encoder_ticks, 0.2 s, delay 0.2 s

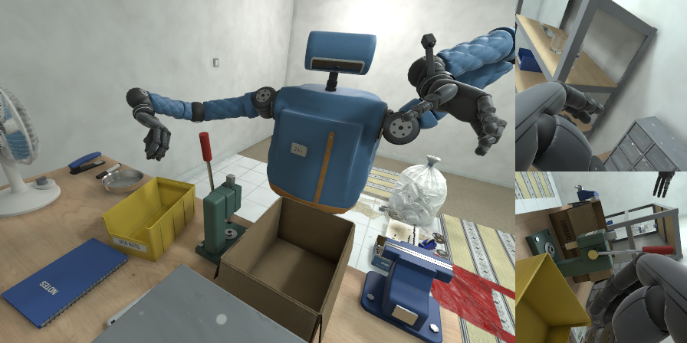R joints 47 69 -22 89 122 -76 -98, 518 -388 1102, 56 26 -78, -16 96 21, 12, tips 17 31 123, 25 60 125, 6 59 124, -14 60 121. L joints 20 142 18 143 -107 62 -5, 433 304 1331, 86 -26 -45, -29 -96 0, 96, tips 17 13 122, 29 -106 124, 6 -107 125, -18 -107 121. Torso joints 380. Camera 954 227 1426, -78 -43 -46, -51 86 7
2578,2829,1793,3059,3442,1185,931,12,17,31,123,25,60,125,6,59,124,-14,60,121,2273,3660,2257,3675,827,2753,1996,96,17,13,122,29,-106,124,6,-107,125,-18,-107,121,380

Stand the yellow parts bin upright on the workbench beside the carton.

2764,2648,1700,2737,3342,945,716,30,16,23,124,26,70,125,6,70,124,-15,69,121,2276,3659,2256,3677,828,2754,1995,96,17,13,122,29,-106,124,6,-107,125,-18,-107,121,380
